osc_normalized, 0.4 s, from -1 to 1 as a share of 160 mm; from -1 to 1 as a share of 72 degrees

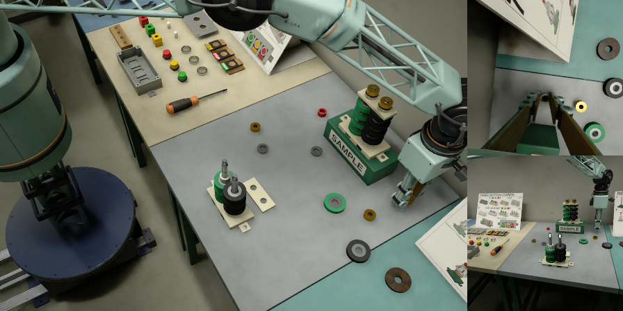R 813 -739 28, 0 0 -100, -100 0 0, 25. Camera 159 -1014 970, 29 52 -81, 87 -49 0

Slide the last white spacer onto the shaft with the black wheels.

[-0.293, 0.145, 0.298, -0.002, 0.021, 0.000, 0.81]
